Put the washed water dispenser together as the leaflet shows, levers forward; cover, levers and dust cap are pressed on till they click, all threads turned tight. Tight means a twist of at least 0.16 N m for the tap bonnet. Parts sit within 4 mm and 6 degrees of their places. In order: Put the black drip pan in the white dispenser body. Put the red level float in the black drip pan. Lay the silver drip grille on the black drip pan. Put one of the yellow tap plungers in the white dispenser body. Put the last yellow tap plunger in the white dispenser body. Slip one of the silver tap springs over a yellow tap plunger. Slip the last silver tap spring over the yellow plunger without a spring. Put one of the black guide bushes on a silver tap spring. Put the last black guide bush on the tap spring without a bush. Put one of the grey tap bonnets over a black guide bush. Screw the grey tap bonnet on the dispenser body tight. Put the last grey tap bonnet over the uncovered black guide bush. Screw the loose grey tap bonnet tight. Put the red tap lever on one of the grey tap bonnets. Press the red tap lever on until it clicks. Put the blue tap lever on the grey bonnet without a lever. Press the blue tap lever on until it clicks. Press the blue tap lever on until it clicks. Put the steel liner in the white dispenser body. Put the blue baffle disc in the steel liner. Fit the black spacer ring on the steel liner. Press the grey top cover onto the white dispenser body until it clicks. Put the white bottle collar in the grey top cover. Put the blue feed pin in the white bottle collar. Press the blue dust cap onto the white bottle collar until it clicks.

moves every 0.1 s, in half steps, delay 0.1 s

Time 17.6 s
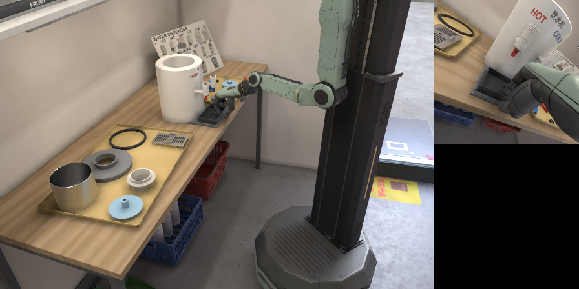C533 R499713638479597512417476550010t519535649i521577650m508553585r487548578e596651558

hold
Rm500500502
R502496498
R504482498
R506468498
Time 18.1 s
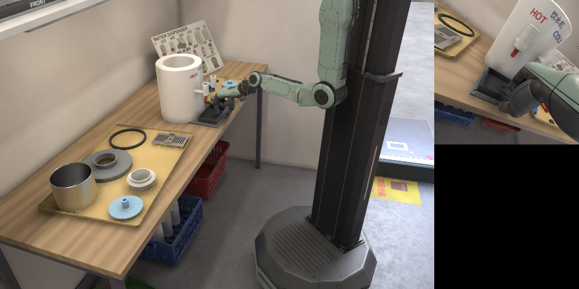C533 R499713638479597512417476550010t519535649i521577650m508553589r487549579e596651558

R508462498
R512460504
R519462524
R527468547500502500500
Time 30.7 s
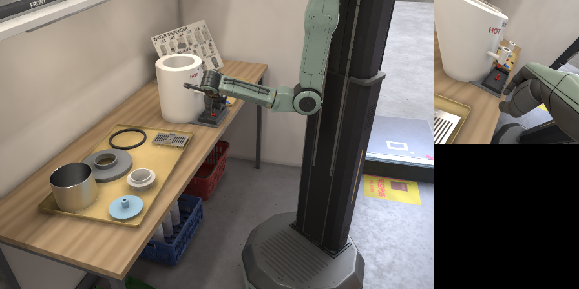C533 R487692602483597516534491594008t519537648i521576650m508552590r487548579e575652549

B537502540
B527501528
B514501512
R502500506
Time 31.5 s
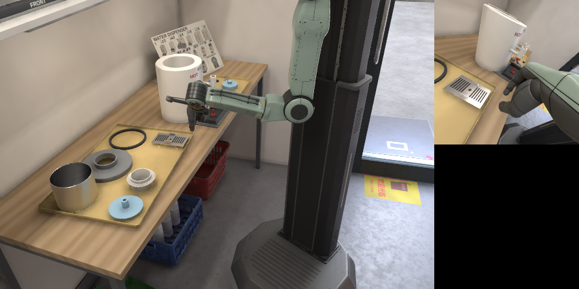C533 R471692577481597513522491597008t519537649i521576650m508552590r487548579e563652536

hold
hold
R472502509500502492500 B500500500
R442506514502502484500
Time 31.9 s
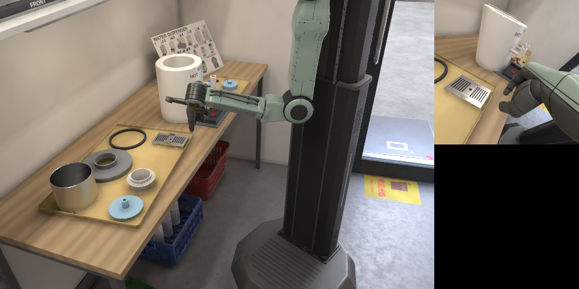C533 R470692577482598513522491597008t519537648i521576650m508552590r487548579e563652536

R426508514501502478500
R422508514501504474500
R424506516501504472500
R438508514501504476500
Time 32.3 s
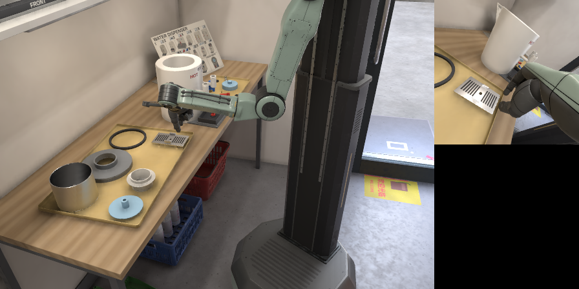C533 R454694580501599515523485596008t519537648i521576650m508552590r487548579e541649537

R448514511501504480500
R452520509502502482500
R462532507502502484500
R476542505500502488500
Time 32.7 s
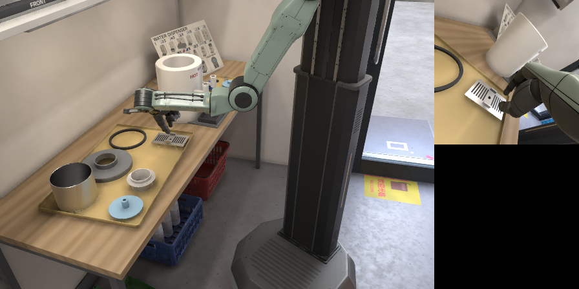C533 R443698583517597516522481596008t519537648i521576650m508552590r487548579e518640538

R490538502500500494500
R500528500
R502514498
hold
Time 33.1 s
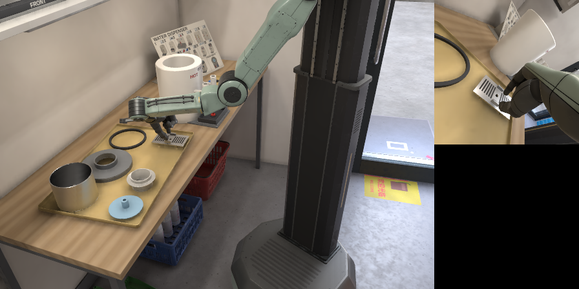C533 R442705584522596516522479595008t519537648i521576650m508552590r487548579e510635539

R500500500
hold
hold
hold
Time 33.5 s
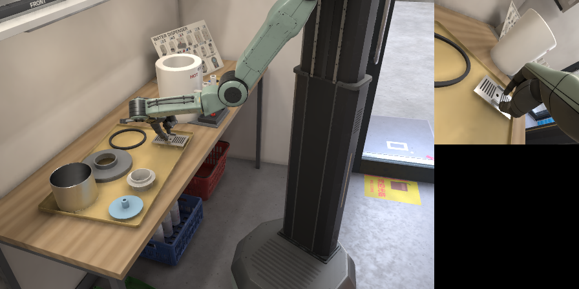C533 R441706584522596516522479595008t519537648i521576650m508552590r487548579e510636539

hold
R498516498
R496532498
R496532498
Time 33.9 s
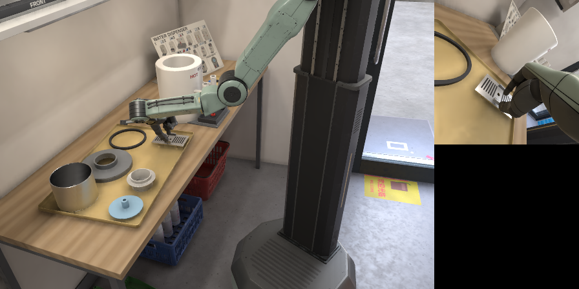C533 R441708583522596516522479595008t519537648i521576650m508552590r487548579e509635539

R498522500
R500512500
hold
hold
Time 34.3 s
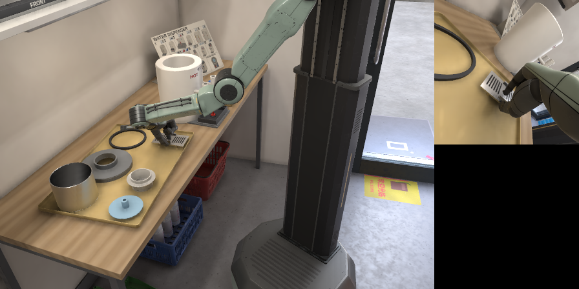C533 R441712583522596516522479595008t519537648i521576650m508552590r487548579e506633539

R500500500
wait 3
Rt500503500i500498500
Rt500505500i500496500
hold
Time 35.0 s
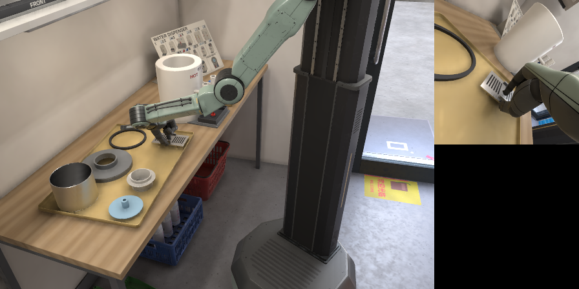C533 R441712583522596516522479595006t519538649i521575650m508552590r487548579e507633539

Rt500504500i500496500
Rt500504500i500496500
Rt500504500i500496500
Rt500504500i500496500
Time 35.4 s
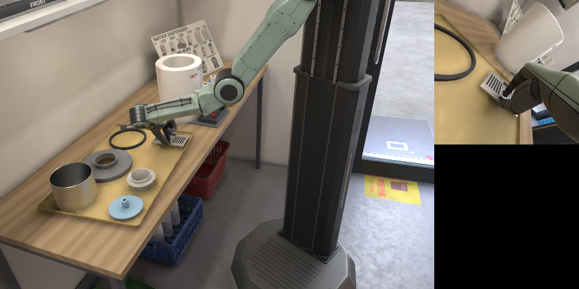C533 R441712583522596516522479595000t519544649i521570650m508552590r487548579e507633539

Rt500504500i500496500
Rt500501500i500499500
Rt501504498i501496498m500500498r500500499
Rt501508497i501492497m500499496r500500496
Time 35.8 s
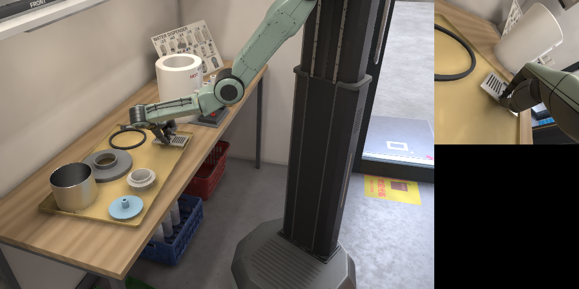C533 R441712583522596516522480595000t519545649i522568651m508552590r487548579e507633539

Ri501492497
Rm500500496r500500496
Rm500500496r500500497
R500492500m500500496r500500497
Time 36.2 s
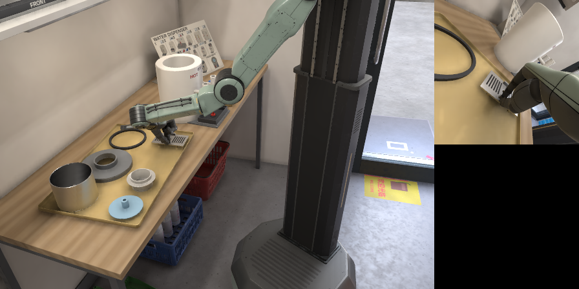C533 R441712583522596516522480595000t520546648i522567650m508552585r487548575e507633539

R500478500t501508498m500500496r500501497
R500464500
R502456500500496500500m501500496r500501497
R502448498500490500500
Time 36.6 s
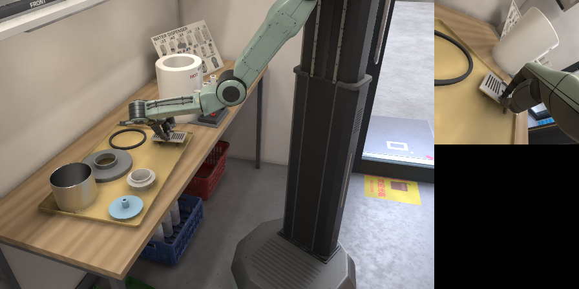C533 R441707583521596516521480596000t519546648i522567650m508552580r487549571e508635539

R506440494500484500500m500501497r500501497
R510432492500480500500
R516434490502476498500
R520434485502474498500m500501499r500501499
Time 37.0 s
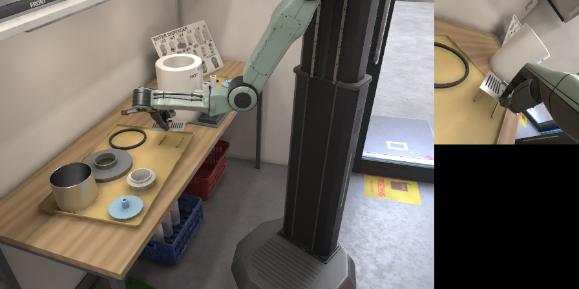C533 R442693582519597518508480598000t519546648i522567650m508553577r487551568e518640538

R524434483500472500500
R528436481500468500500
R533434477502466498500
R537432473502464498500
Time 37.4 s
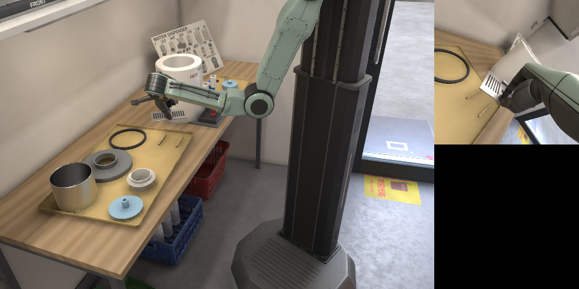C533 R447680579515597521489480597000t519546648i522567650m508554576r487551567e531646536

R539432471500462500500
R543430469500462500500
R547426467500462500500
R547426467500464498500
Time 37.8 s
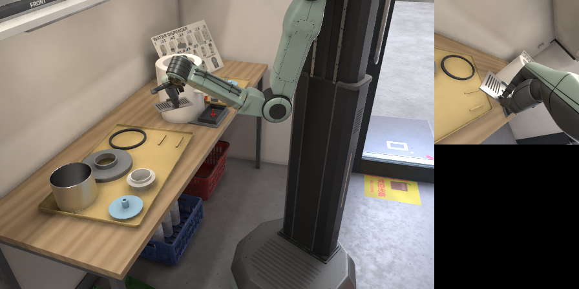C533 R456662572507596526458479588000t519546648i522567650m508554576r487551567e545650535

R545428467500468498500
R535440473500476500500
R524456481500484500500
R510476492
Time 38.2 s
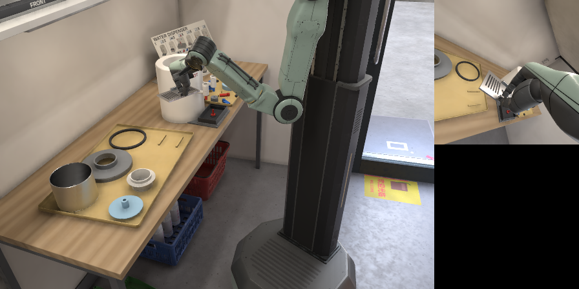C533 R465648566501596527441479578000t519546648i522567650m508554576r487551567e554651535

R502492498
hold
hold
B500500502
